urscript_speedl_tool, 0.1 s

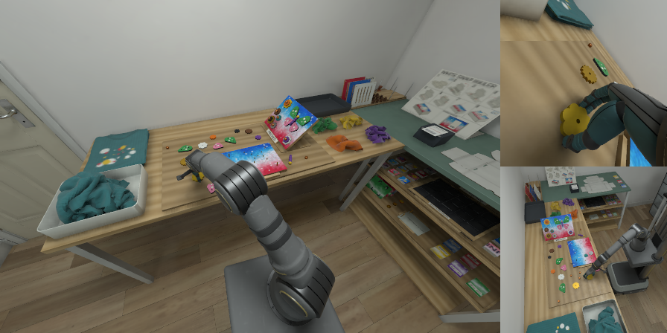R -249 598 516, 0 100 1, -46 -1 89, 50, tips 13 6 104, 18 69 105, 3 69 105. Base. Camera 622, 0 72 69, 100 0 0

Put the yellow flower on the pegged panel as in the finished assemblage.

speedl(in_tool([-0.006, 0.003, -0.064, 0.00, 0.00, 0.00]), a=5)
rq_move(145)
set_thumb([0.000, 0.016, 0.000])
set_index([0.002, -0.011, -0.001])
set_middle([0.000, 0.000, 0.000])
set_base([0.000, 0.000, 0.00])
